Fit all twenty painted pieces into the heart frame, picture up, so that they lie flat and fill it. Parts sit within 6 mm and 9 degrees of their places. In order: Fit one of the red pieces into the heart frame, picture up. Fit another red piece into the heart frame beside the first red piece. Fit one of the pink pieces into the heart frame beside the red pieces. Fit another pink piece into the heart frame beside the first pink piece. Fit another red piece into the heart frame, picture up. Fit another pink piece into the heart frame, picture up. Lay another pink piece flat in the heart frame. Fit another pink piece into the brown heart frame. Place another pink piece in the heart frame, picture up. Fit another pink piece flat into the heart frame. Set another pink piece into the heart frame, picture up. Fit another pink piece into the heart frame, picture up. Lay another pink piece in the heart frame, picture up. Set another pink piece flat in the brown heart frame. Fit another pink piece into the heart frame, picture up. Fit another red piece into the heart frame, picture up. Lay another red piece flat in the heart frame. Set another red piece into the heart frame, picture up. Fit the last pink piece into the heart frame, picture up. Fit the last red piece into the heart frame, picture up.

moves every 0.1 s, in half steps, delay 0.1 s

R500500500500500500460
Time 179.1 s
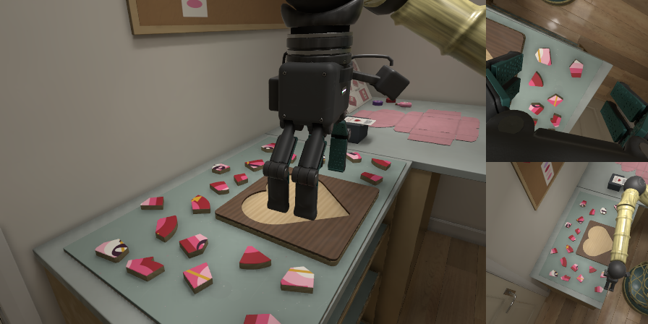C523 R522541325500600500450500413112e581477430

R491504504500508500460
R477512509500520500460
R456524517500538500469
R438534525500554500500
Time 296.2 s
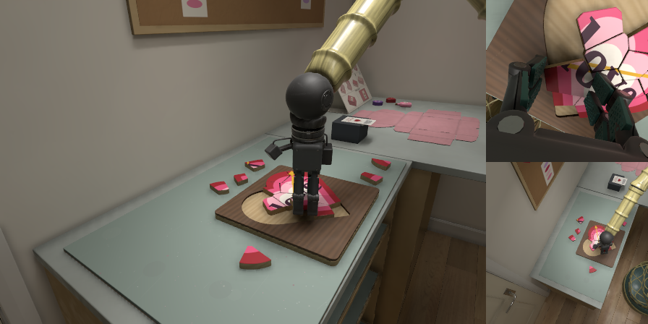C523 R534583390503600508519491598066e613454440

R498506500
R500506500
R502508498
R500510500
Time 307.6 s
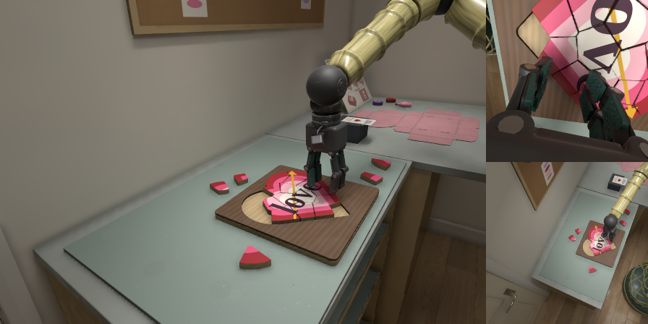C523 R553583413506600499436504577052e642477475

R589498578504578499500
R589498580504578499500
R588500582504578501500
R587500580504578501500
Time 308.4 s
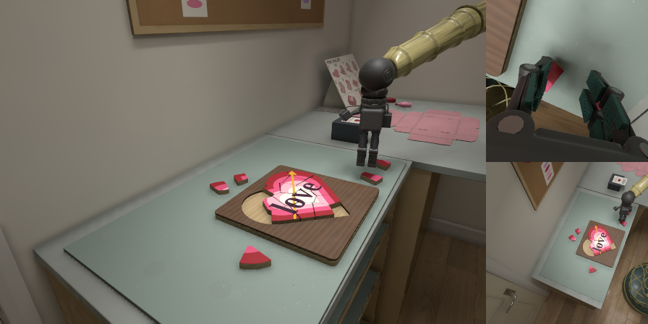C523 R592583448501600499548500588052e700489482

R555502550504564499500e584570502
R545504542502554500500e572606512
R533510532502542498500e553614518
R523514524502530498500e527594513
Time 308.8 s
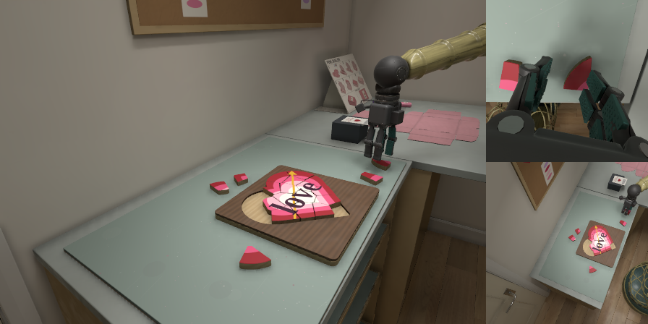C523 R603584458500600499580501560052e721508484

R513514514502520498500e516566509
R505508505504510499500e505538505
R502504502e500516502
R500502500e496504501
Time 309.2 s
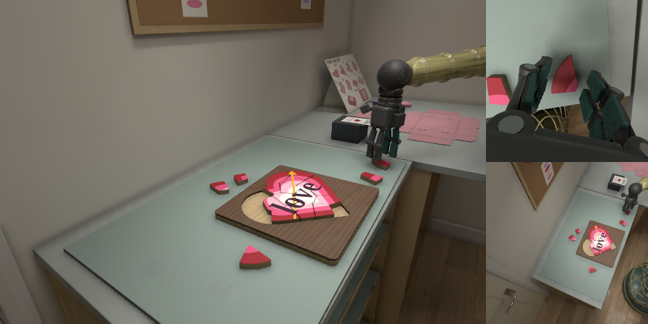C523 R608587462500600500591500541052e726525486

R500500500500500500500e500500500
Re500500500
hold
R500502500
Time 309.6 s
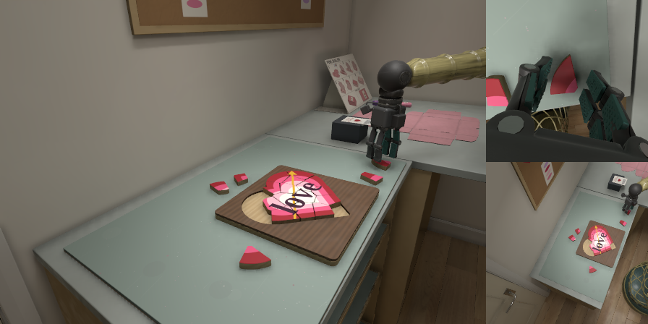C523 R608587462500600500591500541052e726525486

R500512500500502498500e496512503
R500516500e499520504
R500516500e501522504
R500512498e503518504
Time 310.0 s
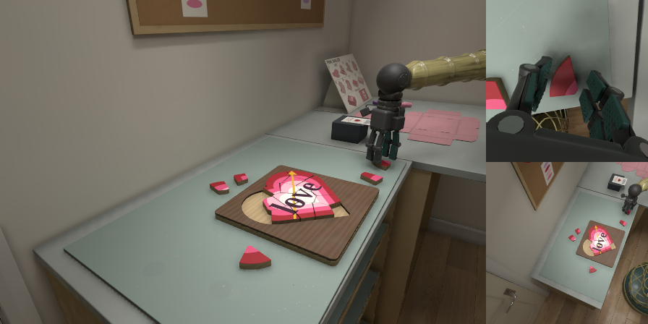C523 R608589462501600500591499541052e725528486

R502508498
R500502500500500500482
hold
hold
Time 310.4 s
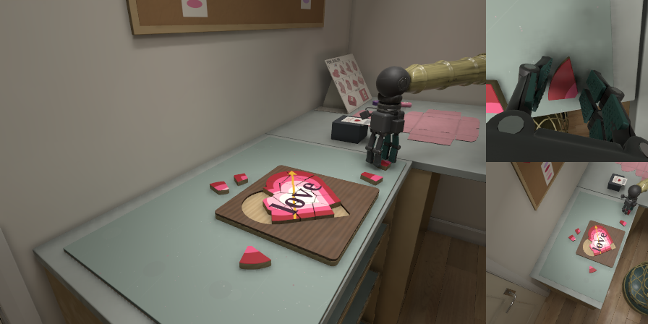C523 R608591462501600500591499540051e726531487

hold
R500492498500500500490e498506500
R500480498500500500490e500514502
R491464494500498500500e491492504
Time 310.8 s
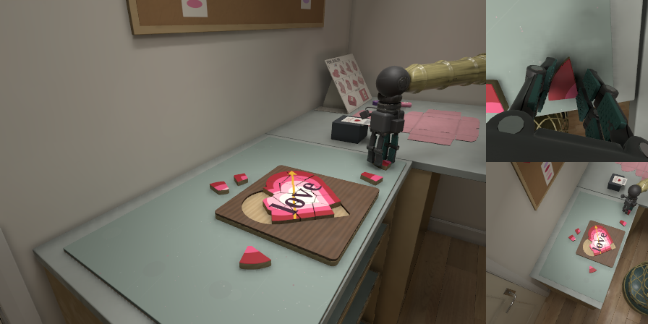C523 R608591462501600500591499540041e726531487

R476450482502496500500e469452506
R456454466502492500500e442420507
R437472451502490498500e418394508
R424486444502490498500
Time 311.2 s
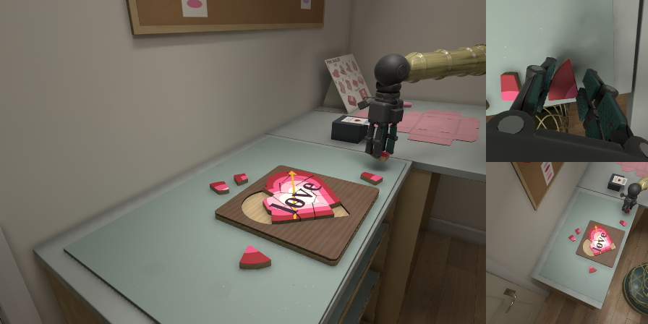C523 R603582459501600501590499544041e719522488

R419492441500488500500
R416496439500484500500
R412500436502482500500
R405500431502482500500e364428482
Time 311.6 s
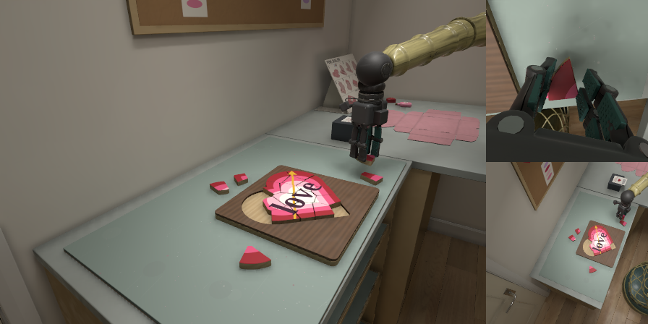C523 R586580446503600502585496552041e694497488

R404498429500484500500e367444478
R405498431500482500500e365450470
R405500433502482500500e369460465
R403500432502482500500
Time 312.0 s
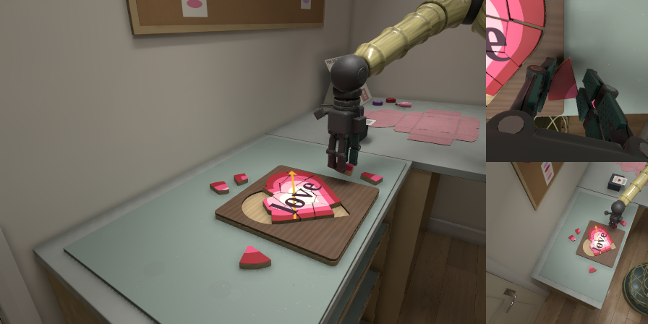C523 R565580431504600504577494563041e663482482

R405500431502482500500
R405498431502482500500
R402498430502484498500
R403498432502484498500
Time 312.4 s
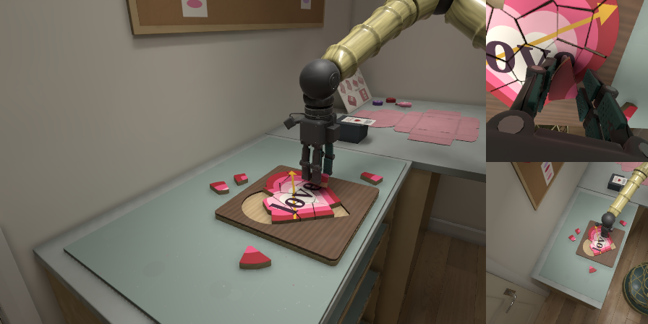C523 R547580418505600506569492572041e635476472

R405500435500482498500e398506451
R410498438500482500500e407512451
R420500445502484500500e417510451
R431500451502484498500
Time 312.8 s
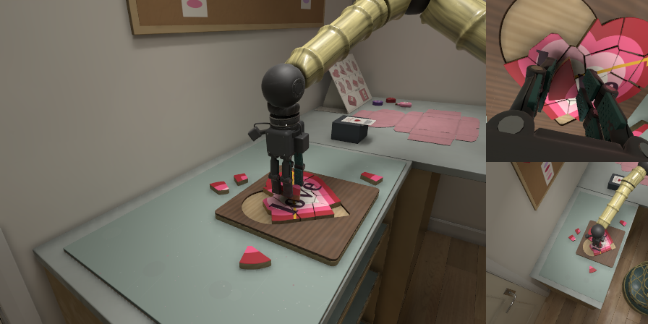C523 R524580401507599508558489581041e611477460

R443500460502486500500
R453504469502488500500
R465506478500492500500
R476510484500494500500
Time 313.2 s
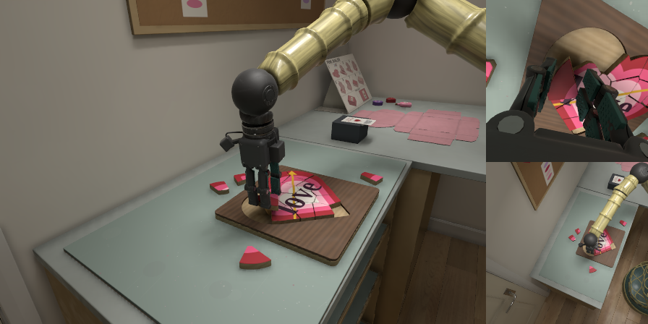C523 R512580392508599510549487586041e597479451

R486510491
R493506497
R498504498
hold
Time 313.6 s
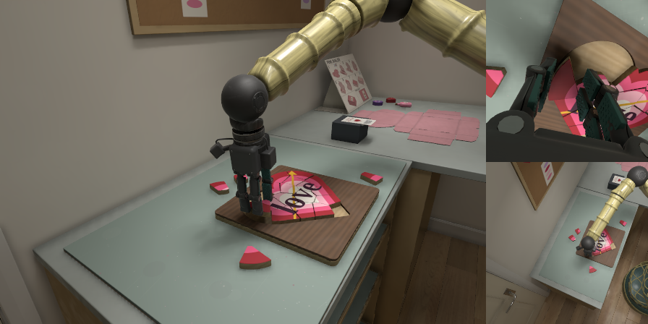C523 R507582389508599510546487588041e593480449

hold
hold
R500500502498500498500
R500504502495500497500
R500506502
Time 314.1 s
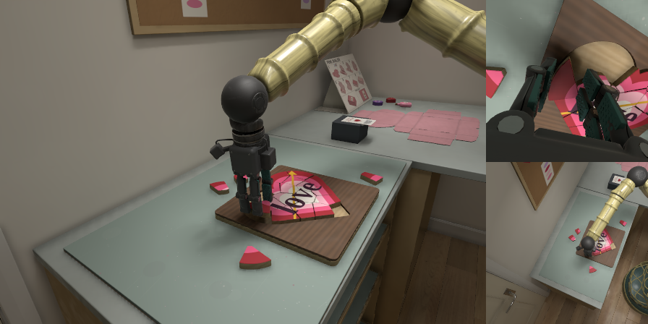C523 R507583389508599510546487588041e593481449

R500508500
R502510498
R502510500
R502510502
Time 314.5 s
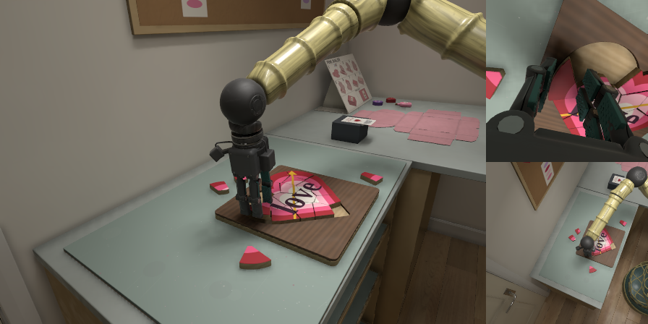C523 R507585389509599508546489588041e593482450

R503508504
R502508502
R500506500
R500506500
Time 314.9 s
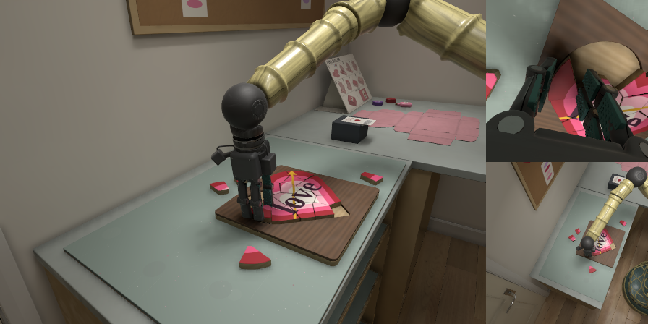C523 R507587390509599508546489588041e593483451

R500506500
hold
hold
hold
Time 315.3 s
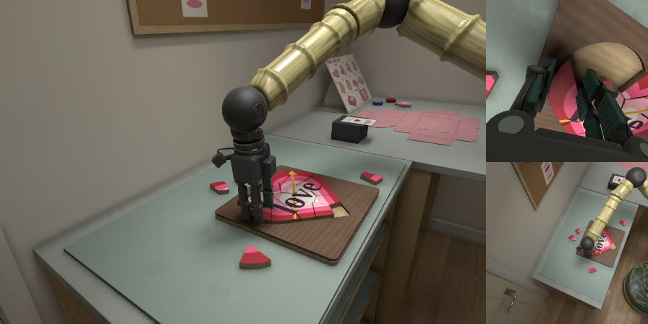C523 R507588390509599508546489588041e592484451

R500500498500500500510
R500500498500500500508
hold
R500498500
R500492500
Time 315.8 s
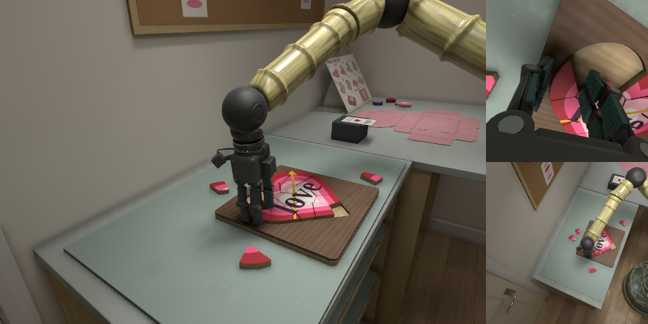C523 R507588390509599508546489588049e592484451

R500484500
R497480515500504500500
R493480544500510502500
R487486568499520504500
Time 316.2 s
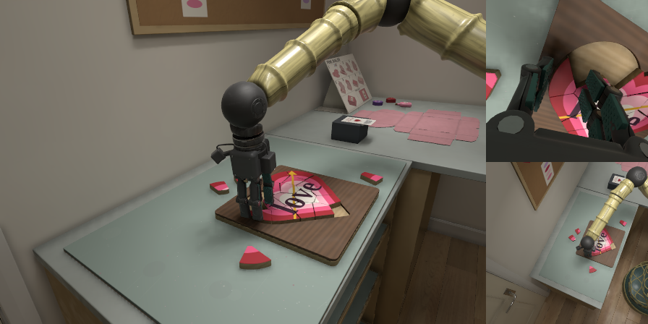C523 R507585391509599508547488588049e594483451

R485494580499528504500
R484500585499534506497
R482500585499540506500
R485498587499544506500
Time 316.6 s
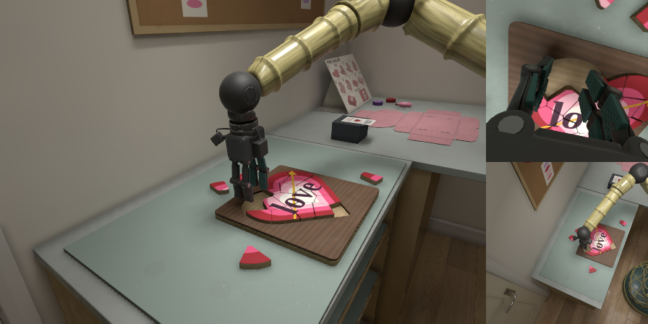C523 R504583408507600506564491577049e600483457

R484500585499542506500
R484500585499542506500
R485500578499538506500
R486502572499534504500
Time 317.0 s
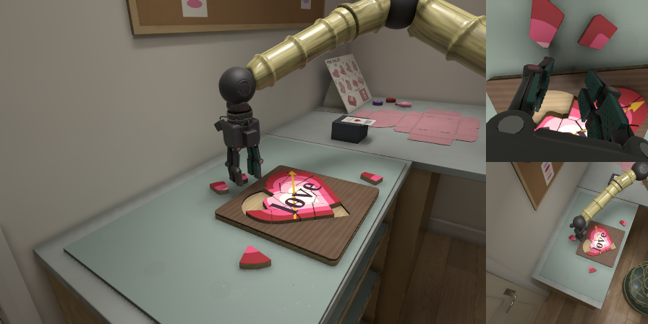C523 R500583427504600503585495552046e606485462

R487506560499530504500
R490512543499524504500
R495514527498516502500
R497514517500510502500
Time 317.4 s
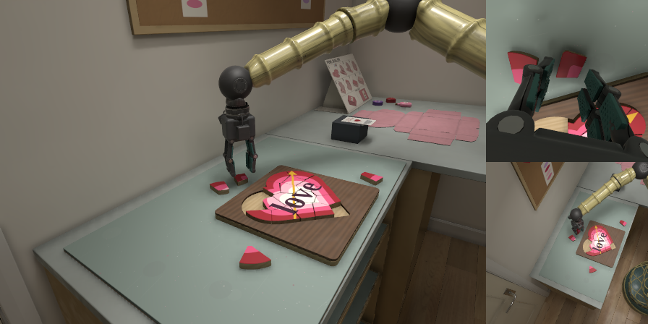C523 R497585440501600500595499531046e608487466

R498510509
R498504500500502500500
R500500498
hold
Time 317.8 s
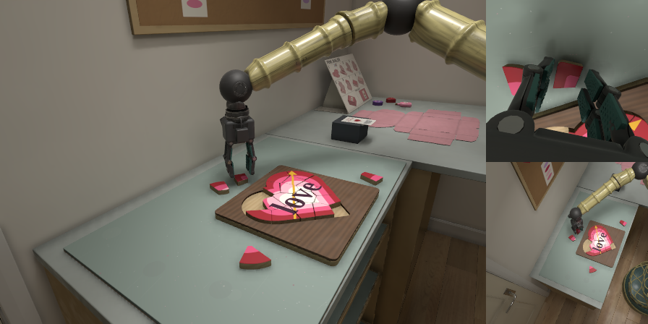C523 R497587443500600500597500526046e608488466

hold
R500508500
R500518498
R500520498
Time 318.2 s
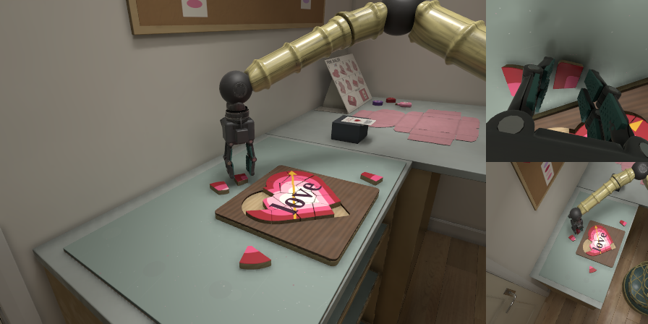C523 R497589443500600500597500526046e608489466

R500514500
R502508500
R500506500500500500482
hold
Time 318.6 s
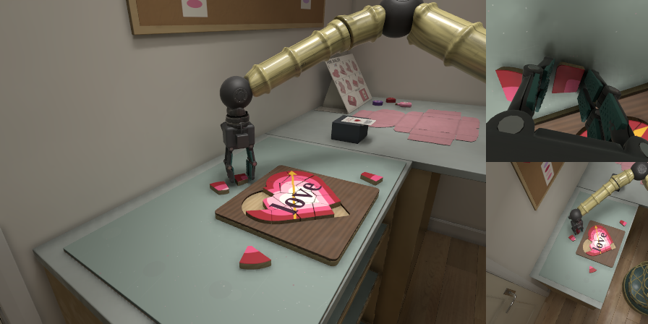C523 R497591442500600500597500526046e607490467

R500500498
hold
R500498500500500500490
R500486500500500500490
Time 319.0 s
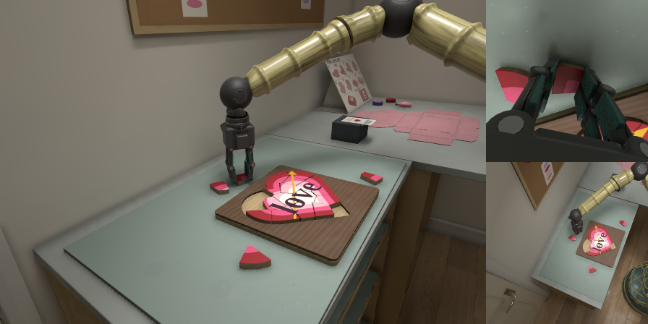C523 R497592442500600500597500526036e607490467

R502472498500498500500
R512454489500486502500
R524446479500470502500
R540456465500452502500
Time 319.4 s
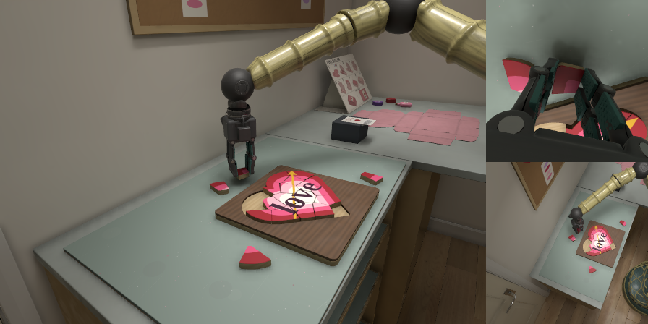C523 R499584441499600500594500533036e609488467

R550476455500436502500
R554490453500424502500
R556496452500418502500e541516531
R555500450501414504500
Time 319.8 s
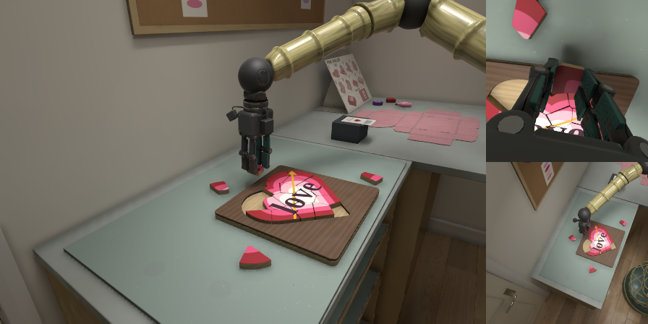C523 R510579432497600500566501575036e618485471

R556500452503412504500
R556500452503414504500
R555500450503414504500
R558500452505414503500
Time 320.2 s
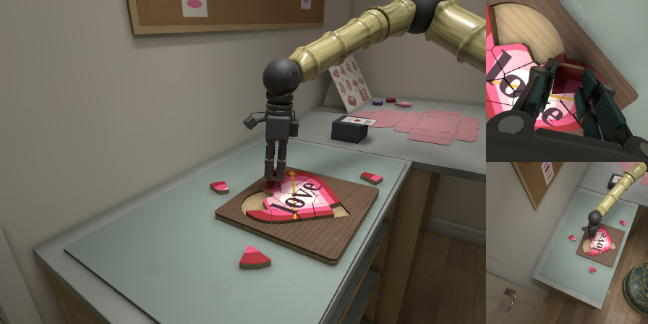C523 R522579421494600500506501600036e627488476

R558500452507414503500
R556500452507414503500
R554500453507414503500
R554500453507414505500e522518516
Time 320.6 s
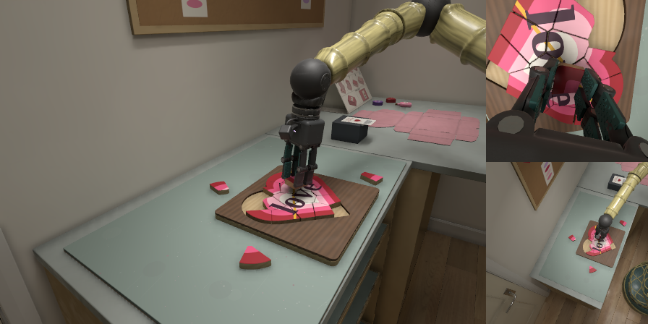C523 R535579411491600500443495582036e633491480

R555500450507416505500
R558500452507420503500
R554500453509426502500
R547502458507436503500
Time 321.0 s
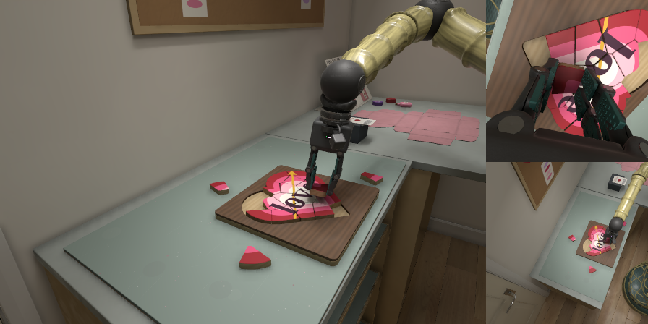C523 R547579400487599499406489533036e638493483

R540506465506448501500
R531510473504462501500
R521510482502474502500
R510508490502484500500
